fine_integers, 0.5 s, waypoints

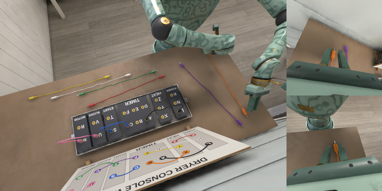R 315 121 886, -63 8 -78, -24 92 29, 24. L 705 256 886, 73 -3 -68, 25 -92 30, 24. Base. Camera 862 -274 1534, -37 0 -93, 6 100 -2
31540,12062,88604,4347,-24385,-2660,2448,70493,25589,88552,26772,5225,11482,2449,0,0,0

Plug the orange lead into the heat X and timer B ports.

31037,13342,85455,3118,-24907,1019,2508,70956,24125,85445,29618,3904,12286,2449,3,-4,0
